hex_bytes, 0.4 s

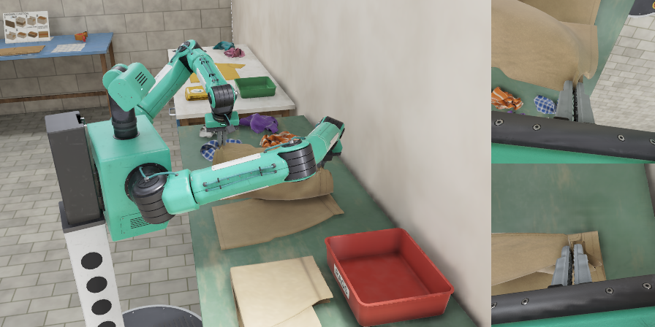R 260 805 1594, -7 88 48, 99 -1 17, 4. L -103 676 1531, -6 93 36, -99 0 -16, 3. Base. Camera 968, -1 45 89, 100 3 0

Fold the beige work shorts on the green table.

A507F97887F7B0B811FFF5DD80B7657FA53B801FCF800800800
